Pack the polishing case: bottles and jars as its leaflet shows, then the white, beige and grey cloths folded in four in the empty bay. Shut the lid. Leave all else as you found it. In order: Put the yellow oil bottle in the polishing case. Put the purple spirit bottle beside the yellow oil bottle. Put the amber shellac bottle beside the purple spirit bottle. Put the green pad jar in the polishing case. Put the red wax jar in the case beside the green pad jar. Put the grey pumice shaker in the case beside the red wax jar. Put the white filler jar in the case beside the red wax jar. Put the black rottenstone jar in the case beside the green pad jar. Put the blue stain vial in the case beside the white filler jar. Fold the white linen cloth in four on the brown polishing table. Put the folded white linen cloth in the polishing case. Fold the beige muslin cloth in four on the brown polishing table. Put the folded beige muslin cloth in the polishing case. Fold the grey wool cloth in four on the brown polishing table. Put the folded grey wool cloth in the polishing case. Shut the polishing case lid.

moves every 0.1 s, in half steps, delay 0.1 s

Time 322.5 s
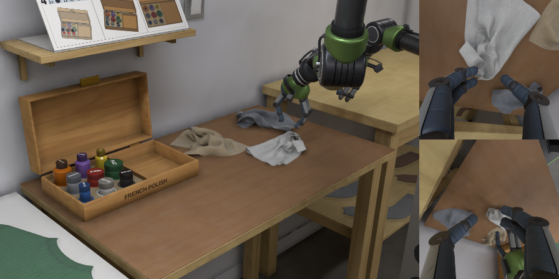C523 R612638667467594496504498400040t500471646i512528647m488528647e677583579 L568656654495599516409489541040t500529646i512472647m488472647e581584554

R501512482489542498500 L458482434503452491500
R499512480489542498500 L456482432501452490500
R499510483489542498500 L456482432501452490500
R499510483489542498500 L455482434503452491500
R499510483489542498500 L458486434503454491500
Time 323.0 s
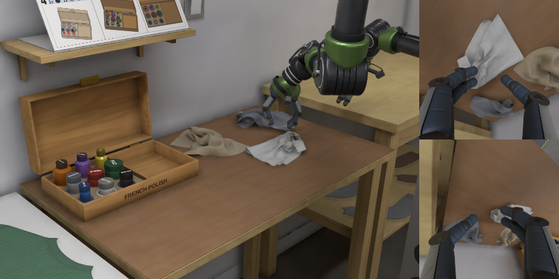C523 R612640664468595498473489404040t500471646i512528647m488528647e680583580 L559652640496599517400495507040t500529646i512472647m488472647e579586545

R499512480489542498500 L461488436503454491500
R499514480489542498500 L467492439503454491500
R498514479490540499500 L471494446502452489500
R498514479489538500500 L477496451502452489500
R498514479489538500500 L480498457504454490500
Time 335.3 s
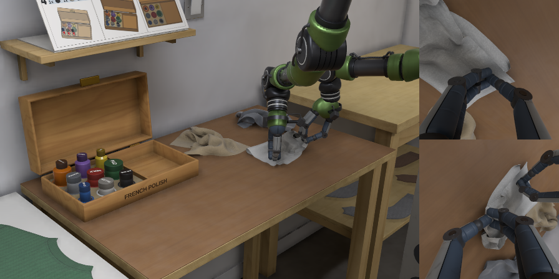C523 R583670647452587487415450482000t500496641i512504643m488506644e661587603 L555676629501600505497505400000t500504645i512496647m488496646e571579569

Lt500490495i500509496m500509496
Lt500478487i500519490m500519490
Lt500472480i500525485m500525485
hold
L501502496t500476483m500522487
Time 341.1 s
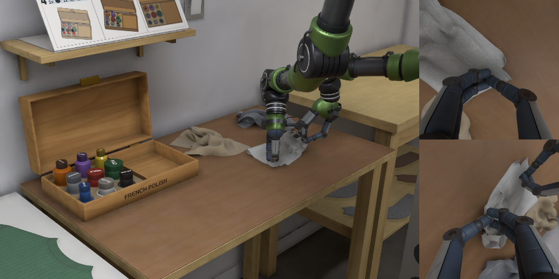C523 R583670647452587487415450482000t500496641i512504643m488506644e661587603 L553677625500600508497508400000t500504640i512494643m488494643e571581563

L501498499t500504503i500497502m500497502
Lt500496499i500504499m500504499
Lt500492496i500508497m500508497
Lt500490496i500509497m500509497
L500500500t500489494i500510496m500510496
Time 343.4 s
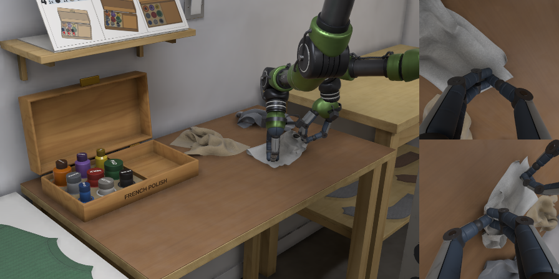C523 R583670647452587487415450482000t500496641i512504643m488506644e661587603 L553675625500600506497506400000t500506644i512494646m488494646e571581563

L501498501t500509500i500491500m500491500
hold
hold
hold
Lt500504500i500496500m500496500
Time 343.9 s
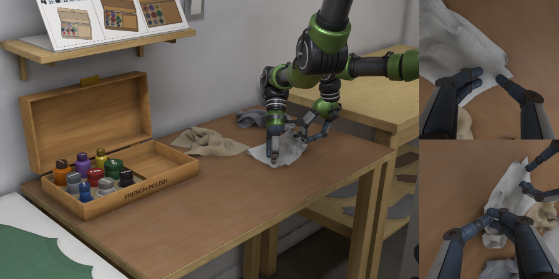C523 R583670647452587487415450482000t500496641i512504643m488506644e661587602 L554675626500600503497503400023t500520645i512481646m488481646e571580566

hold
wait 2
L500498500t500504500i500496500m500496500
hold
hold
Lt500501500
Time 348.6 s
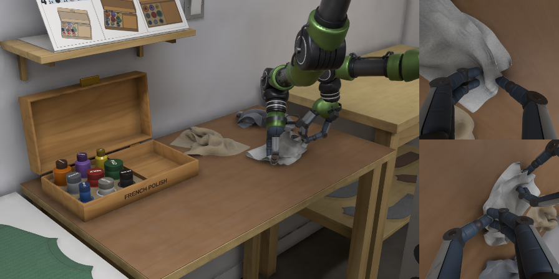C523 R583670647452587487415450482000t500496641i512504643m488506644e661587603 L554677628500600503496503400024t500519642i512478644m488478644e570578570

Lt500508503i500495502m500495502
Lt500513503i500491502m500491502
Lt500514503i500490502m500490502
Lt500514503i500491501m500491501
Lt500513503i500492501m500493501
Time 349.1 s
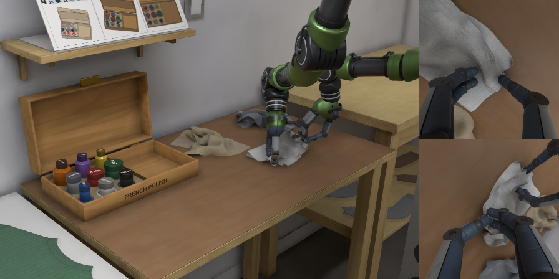C523 R583670647452587487415450482000t500496641i512504643m488506644e661587603 L554676628500600504497504400036t500525644i512472646m488472646e570578569

Lt500513503m500494501
Lt500507502i500500501m500500501
Lt500498500i500504499m500504499
Lt500490498i500510498m500510498
Lt500483495i500514496m500515496
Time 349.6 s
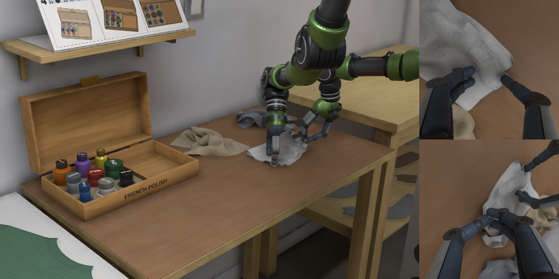C523 R583670647452587487415450482000t500496641i512504643m488506644e661587603 L554676628500600503497503400042t500528644i512469646m488469647e570578570

Lt500482495i500515497m500515497
Lt500485495i500513497m500513497
Lt500494500i500507500m500507500
Lt500501502i500502501m500502501
Lt500505504i500498502m500499502
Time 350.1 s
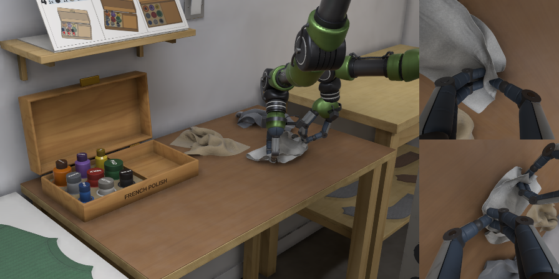C523 R583670647452587487415450482000t500496641i512504643m488506644e661587603 L554677628500600504497504400006t500509640i512485643m488485643e570579569

Li500498502m500498502
Lt500504503i500498502m500498502
Lt500507503i500496502m500496502
Lt500511503i500493502m500493502
Lt500513503i500492502m500492502
Lt500513503i500492502m500492502
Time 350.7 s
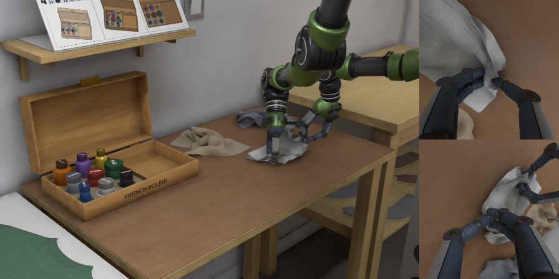C523 R583670647452587487415450482000t500496641i512504643m488506644e661587603 L554676628500600504497504400013t500513643i512483645m488483645e570579569

Lt500512503i500493502m500493502
Lt500512503i500494502m500494502
Lt500512503i500495501m500495501
Lt500503501i500499500m500499500
Lt500494499i500506499m500506499
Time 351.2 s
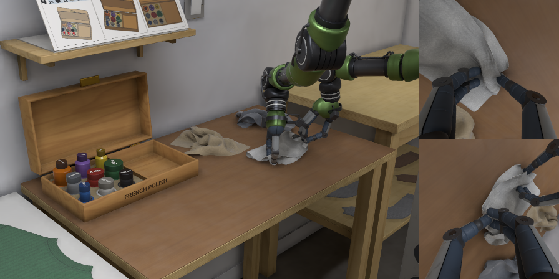C523 R583670647452587487415450482000t500496641i512504643m488506644e661587603 L554676628500600504497504400030t500523644i512476647m488476647e570578569

Lt500486496i500513497m500513497
L500508494t500479492i500518494m500518494
Lt500480491i500518494m500518494
Lt500488495
L501500496t500494499i500507499m500506499
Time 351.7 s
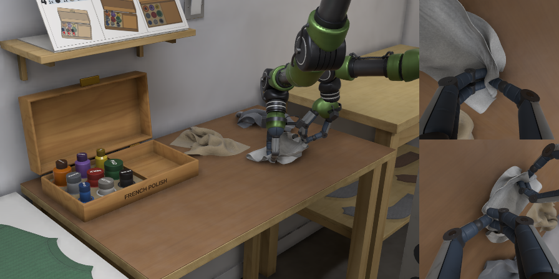C523 R583670647452587487415450482000t500496641i512504643m488506644e661587603 L554677628500600504497504400000t500507639i512489643m488490643e570579569

Li500506499
L501500496t500495499
Lt500496499i500505499m500505499
Lt500492497i500509497m500508497
Lt500490496i500510497m500510497
Lt500484492i500515494m500515494
Lt500482489i500518492m500517492
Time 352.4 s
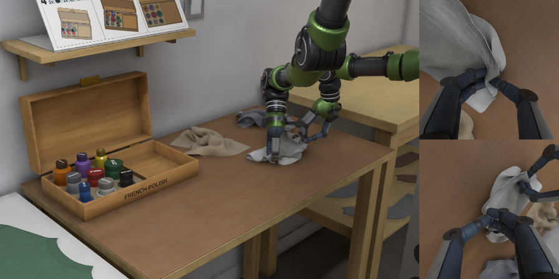C523 R583670647452587487415450482000t500496641i512504643m488506644e661587603 L554676628500600504497504400000t500507641i512490644m488490644e570579569

Lt500481489m500518492
hold
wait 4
R504490501 L503488494503502500500
R507482504500502503500 L504472493507504498500
R510472507500504503500 L505454491513508498500
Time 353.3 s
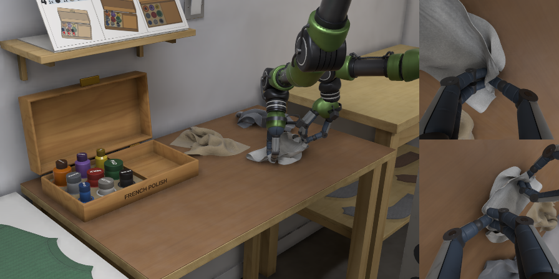C523 R583669647452587487415450482000t500496641i512504643m488506644e662587602 L554676627500600504496504400000t500507641i512490644m488490645e571579568

R512466508500504503500 L505444488517510499500
R512464508500504503500 L507440487517510499500
R512464508500504506500 L507440487517510499500
R510468510 L507448490516508501500
R509474508 L504458493513506501500i500519491
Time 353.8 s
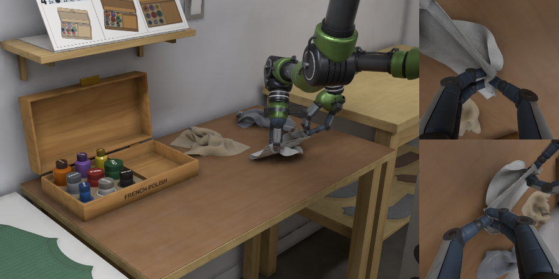C523 R585663649450586488416448485000t500496641i512504643m488506644e664587600 L555665626502599515490515402000t500507641i512489645m488491645e573584554

Ri500485492 L503474494
R504492501500502500500 Lt500481489
hold
L500498497
L500498497500502500500
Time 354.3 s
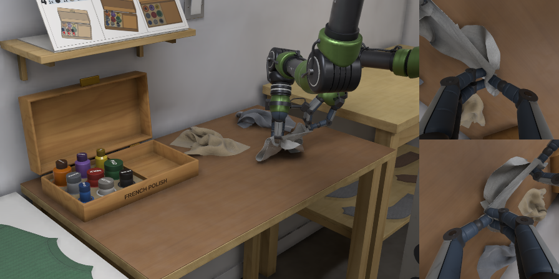C523 R586660651448585489416447486000t500497641i512504643m488506644e665587600 L556660625502598520488520403000t500507641i512489645m488491645e575585548

hold
hold
hold
R492506485501500496500
R482512472503500491500
R473518459504500487500
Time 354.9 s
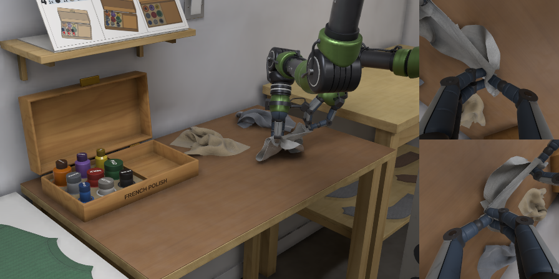C523 R586660650449585489416447486000t500497641i512504643m488506644e665587600 L556660625502598520487520403000t500507641i512489645m488491645e575585548

R467522450504498484500
R463524446504498484500 Lm500518491
R463528446504500484500
R463534452
R463540460
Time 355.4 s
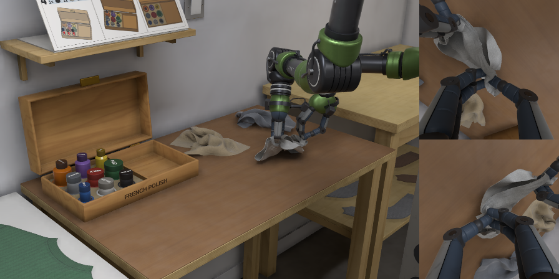C523 R579665641458590491411457484000t500497641i512504643m488506644e661587602 L556660625502598520487520403000t500507641i512490645m488491645e575585548

R468546470
R474546478
R485542486
R493532493
R500520497
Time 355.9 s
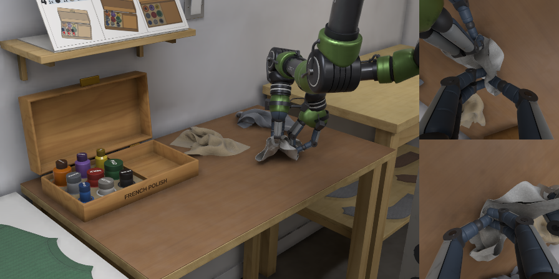C523 R573674635460591492410459484000t500497641i512504643m488506644e654587605 L556660625502598520487520403000t500507641i512490645m488491645e575585548

hold
hold
hold
hold
hold
hold
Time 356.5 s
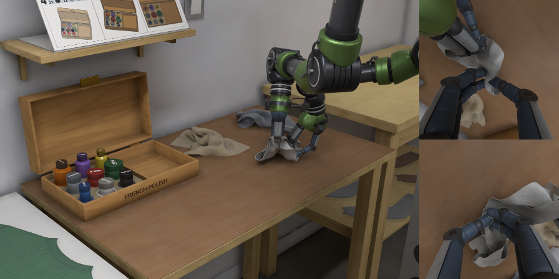C523 R572677635460591492410459484000t500497641i512504643m488506644e653587605 L556660625502598520487520403000t500507641i512490645m488491645e575585548

R499502499
R499504499
hold
R501504499
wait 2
L496492496503500500500t500485493i500515494m500514494
L490484490507502498500t500491496i500510496m500509496
L484478488510504498500t500495499i500507498m500506498
L481474488510506498500t500497499i500505498m500505498
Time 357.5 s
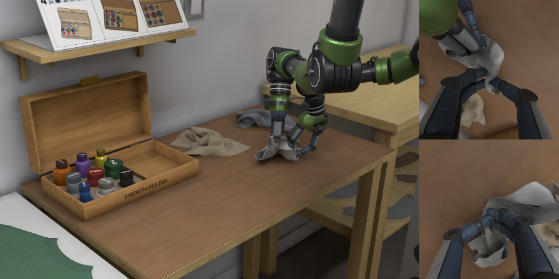C523 R572677635460591492410459484000t500497641i512504643m488506644e653587606 L555659625502598521486521403000t500507641i512490645m488491645e575586547

L480474487510506498500t500498500i500504499m500503499
L480474487511506500500t500499500i500503499
L480474487511504500500t500500501i500501500m500501500
L481474485511506500500
L483474487510504498500
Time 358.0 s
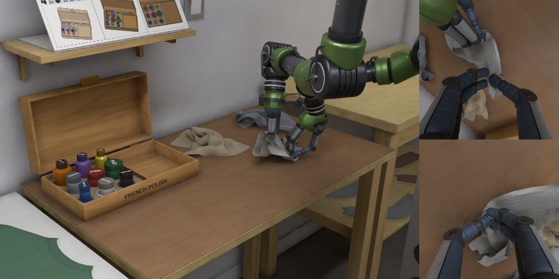C523 R572677635460591492410459484000t500497641i512504643m488506644e653587606 L551654622504596529483529406000t500507643i512492645m488492644e576587540

L484478488508504500500
L490484493
L496492496503502500500
hold
Lt500500501m500500501
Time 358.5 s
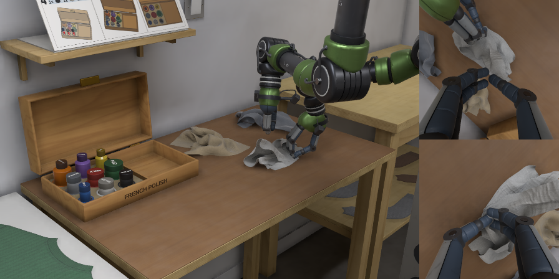C523 R572677635460591492410459484000t500497641i512504643m488506644e653587606 L548650621506594534481534408000t500508643i512491645m488492645e576587537

Lt500502503i500500502m500499502
Lt500500502i500501502m500501502
Lt500497501i500502501m500503501
Li500505500m500505500
L495504493499494501500t500498500i500503500m500503500
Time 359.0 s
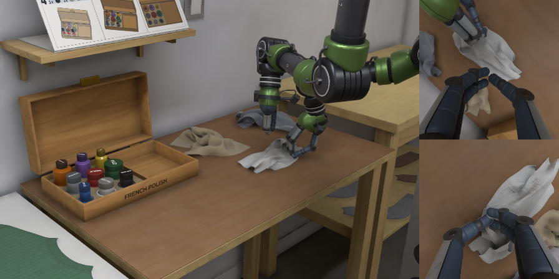C523 R572677635460591492410459484000t500497641i512504643m488506644e653587606 L548650621506594534481534408000t500507645i512493647m488493647e576587536

L488514486497482500500t500502500i500499500m500499500
L481524477494470500500t500507500i500493500m500493500
L478530474493464502500t500508500i500492500m500492500
L478532471493462502500
L478534471493462502500t500506500i500494500m500493500
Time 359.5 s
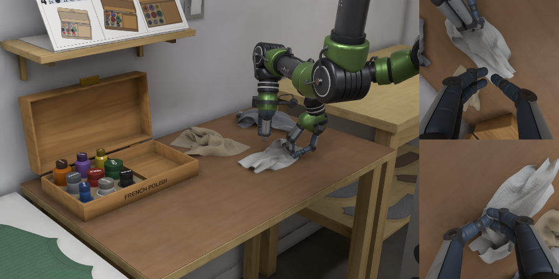C523 R572677635460591492410459484000t500497641i512504643m488506644e653587606 L545654617500595531496531405007t500513646i512488647m488489647e576587536

L478534474492464500500t500506500i500494500m500493500
L482536478489466500500t500506500i500494500m500494500
L487538485486468498500t500506500i500494500m500494500
L491540489483470495500t500505500i500495500m500495500
L494540495480474492500t500506500i500494500m500494500
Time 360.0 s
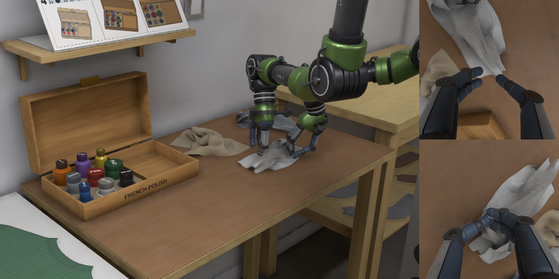C523 R572677635460591492410459484000t500497641i512504643m488506644e653587606 L540662612493597523520524405024t500521646i512480647m488480647e575587538

L497540497478474491500
L499542499478478491500t500503500i500496500m500496500
L497548500478484491500t500502500
L500546500480490492500
L500540500484496494500
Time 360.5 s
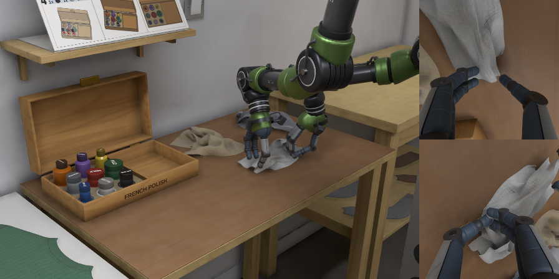C523 R572677635460591492410459484000t500497641i512504643m488506644e653587606 L540671612497600507536508407035t500527646i512474647m488474647e570585549

L500528500490498496500
hold
L501506499
hold
Lt500496499i500502499m500503499
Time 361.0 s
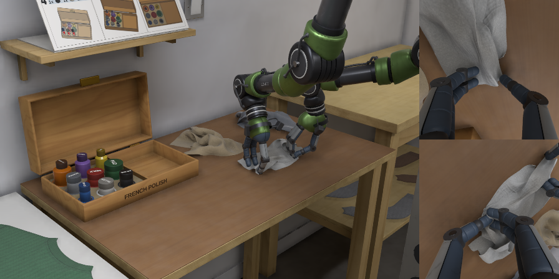C523 R572677635460591492410459484000t500497641i512504643m488506644e653587605 L540676612499600501538501407036t500527646i512474647m488474647e566583557

Lt500490497i500508498m500508498
Lt500484495i500512497m500513497
Lt500485495i500512497m500512497
Lt500492498i500507499m500507499
L501498499t500498500i500504500
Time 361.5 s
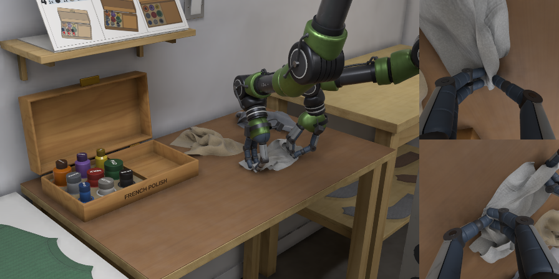C523 R572677635460591492410459484000t500497641i512504643m488506644e653587605 L540676612499600501538501407008t500511641i512486643m488486644e566583557

Lt500502502i500500501m500500501
Li500500501m500500501
Lt500502502i500499501m500499501
L501498499t500497500i500503500m500503500
Lt500491497i500508498m500508498
Lt500483492i500514495m500514495
Lt500483491i500514494m500515494
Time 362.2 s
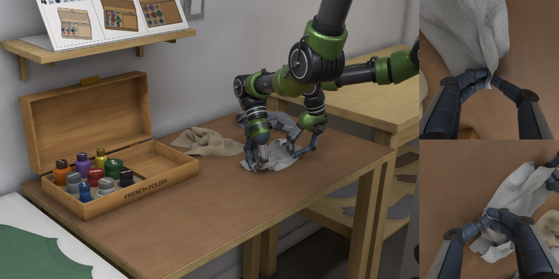C523 R572677635460591492410459484000t500497641i512504643m488506644e653587605 L540676612499600501538501407000t500507641i512491644m488491644e566583557

Lt500484491i500514493m500515493
L501500496t500486492i500514494
Lt500484491i500515493m500515492
Lm500516492
Li500515493
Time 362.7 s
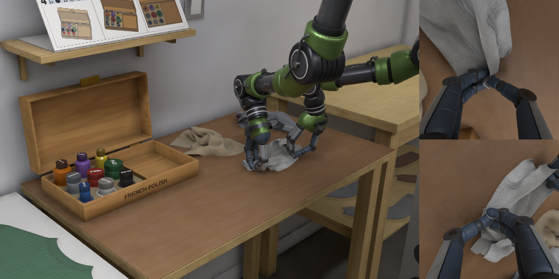C523 R572677635460591492410459484000t500497641i512504643m488506644e653587605 L540676611499600501538501407000t500504640i512493643m488493644e566583556

hold
hold
Lt500484491
Li500516493
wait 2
R506480503500500503500 L503478500510504504500
R512456505503502506500 L503456500520506508500i500516492
R516430509505506510500 L504434501532510513500m500516492
R523416508505508513500 L507422501537512516500
R526408510508510512500 L512414505539512517500
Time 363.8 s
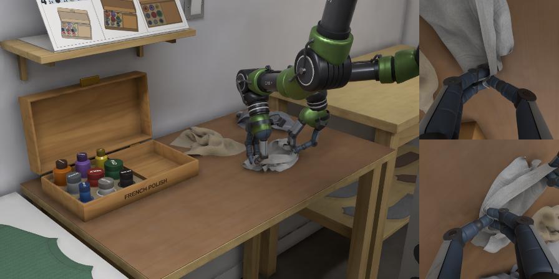C523 R573671636458590493411457485000t500497641i512504643m488506644e657587604 L540671612496599510535511407000t500504640i512494644m488493644e570585548

R527406512513512512500 L513410512539514520500t500483490
R530406514516512512500 L515408519538514521500
R532408516517514511500 L516410523538516521500
R533408514517514511500 L518410525538516521500
R534408513519516512500 L519410526538516521500
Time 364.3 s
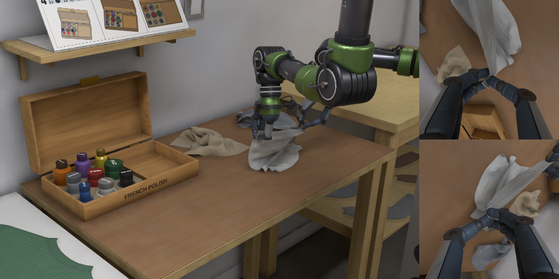C523 R579652639450586505414450488000t500497641i512504643m488506644e670587598 L542652615485591538522540411000t500504640i512494644m488493644e579587530

R539408511517516513500m500483492 L521408528536516520500
R541408511516516518500 L521408533533520520500
R546406510514516524500 L523406543529526519500
R548406510511514529500 L525404553523530516500
R551406509510514534500 L526402560522534515500
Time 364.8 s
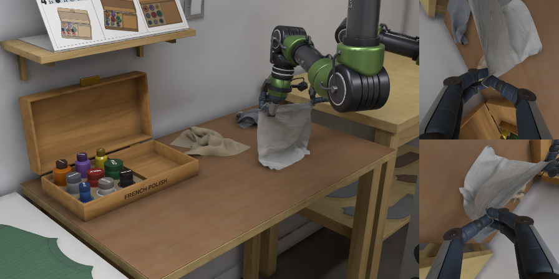C523 R586632642442579521419442491000t500497641i512505644m488506644e682585592 L546632623480576561503563422000t500504640i512494644m488494644e582587520

R553406508510514536500 L528404564520536513500
R557408506508514538500 L532408568519536515500
R561414505508516535500 L537414569518536516500
R559434501512518522500 L544432571509536517500
R552454497514522508500 L547450570501536520500
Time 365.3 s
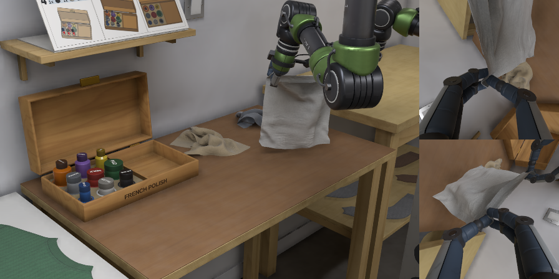C523 R597613644427560532435424495000t500497641i512505644m488506644e698577578 L552613637490565575477572435000t500504640i512494644m488494644e579587525

R545474495515524495500 L551472569492534523500m500516492
R542486496517526488500 L554486569488534525500
R542494496516526485500 L556494569487534526500
R542498496518526484500 L556496569487536526500
R542498496518526484500 L558498567487536526500
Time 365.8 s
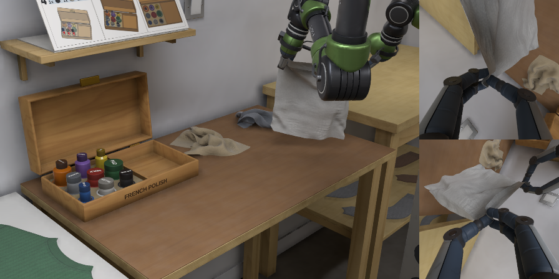C523 R608606644435557550433426497000t500497641i512505644m488506644e710572580 L563606652498567574450564441000t500503640i512494644m488493644e578587540

R542500493518526484500i500484492 L560498564485534525500
R538502492514524488500 L560500561484534523500
R534504493510520490500 L559502557481534521500
R530508495503516494500m500483491 L556506555477534516500
R524510495500514497500 L554506550474534514500
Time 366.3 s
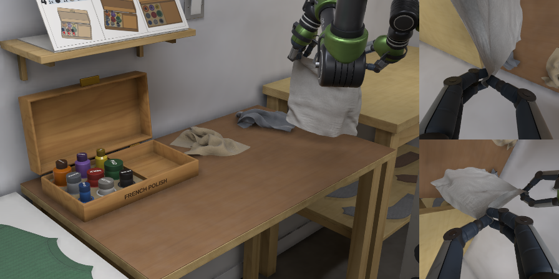C523 R616607643451556566426433502000t500497641i512504644m488506644e716571593 L576606666503575566427547450000t500503640i512494644m488493644e580584556

R520510494497512500500 L556508549472534512500
R518510492497512500500 L554508547474534511500
R517510494496510499500 L553508543475530509500
R514510494496508499500 L547506538476526508500
R510506495497506500500 L532502524483518506500m500517492
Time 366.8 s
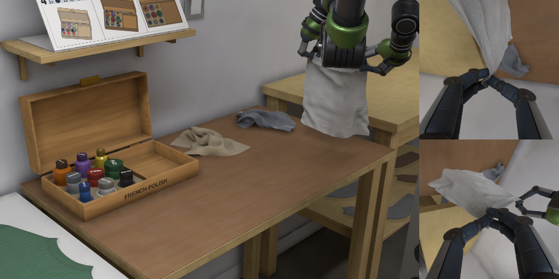C523 R621609643457558570426434510000t500497641i512504644m488506644e717570594 L587609676510587548412531463000t500503640i512494644m488493644e585577573

hold
hold
hold
hold
hold
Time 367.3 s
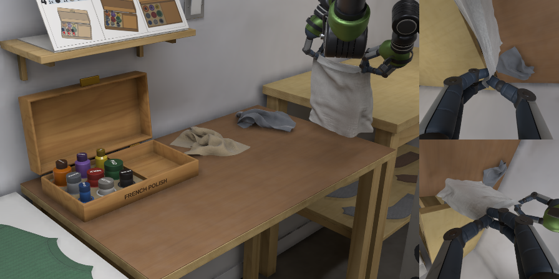C523 R623610643459559570426434513000t500497641i512504644m488505644e717570594 L591610679511591540409525468000t500503640i512495644m488493644e587573579

hold
hold
hold
hold
hold
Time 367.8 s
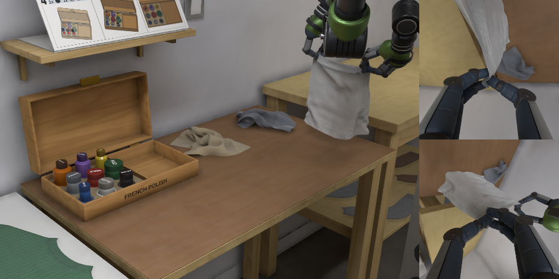C523 R623610643459559570426434513000t500497641i512504644m488505644e717570594 L591610679511591541409525468000t500503640i512495644m488493644e587573579

hold
hold
hold
hold
hold
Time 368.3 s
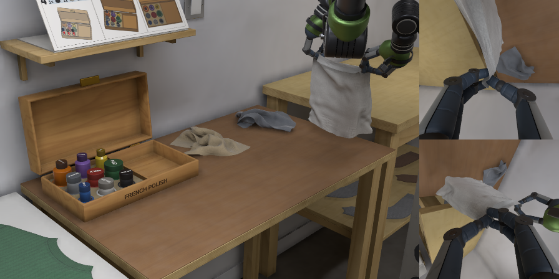C523 R622610643459559570426434513000t500497641i512504644m488505644e717570594 L591609679511591541409525468000t500503640i512495644m488493644e587573579

hold
hold
hold
hold
hold
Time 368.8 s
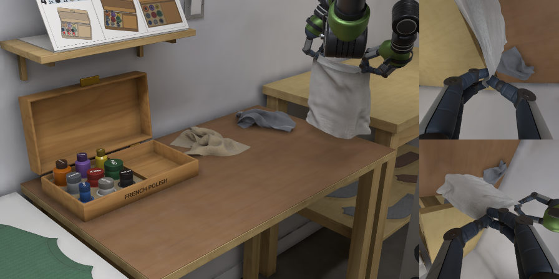C523 R622610643459559570426434513000t500497641i512504644m488505644e717570594 L591609679511591541409525468000t500503640i512495644m488493644e587573579

hold
hold
R500506489499502501500 L492508500496500502500
R499514480496504504500 L482516502492500503500
R499520475493506505500 L476520505487502505500
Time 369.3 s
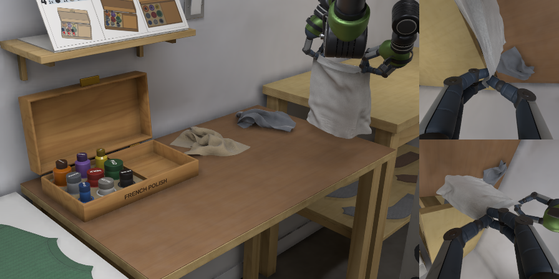C523 R622610643459559570426434513000t500497641i512504644m488505644e717570594 L591610679511591540409525467000t500503640i512495644m488493644e587573580

R499518475 L476518505489502503500
R501512482496504502500 L482512502492500503500
R501506487t500518489m500481491 Li500516492
Rt500518489
Rm500480490
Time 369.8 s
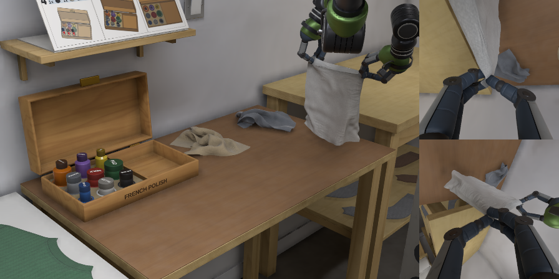C523 R622613640460560569429432517000t500498641i512504644m488507645e717570598 L588614680509594533408521466000t500503640i512493644m488494644e586571583

Ri500483491
Rt500518488
hold
hold
hold
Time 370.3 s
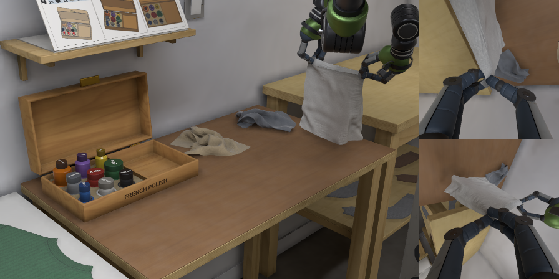C523 R622614639460560569429432518000t500498641i512505644m488507646e717570598 L588614680509594533408520466000t500503640i512493644m488494644e586571583

hold
hold
hold
hold
hold
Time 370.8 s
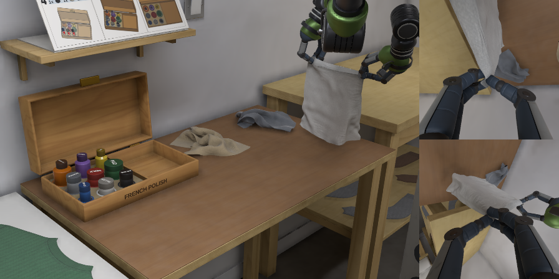C523 R622614639460560569429432518000t500498641i512505644m488507646e717570598 L588614680509594533408521466000t500503640i512493644m488494644e586571583

hold
hold
hold
hold
hold
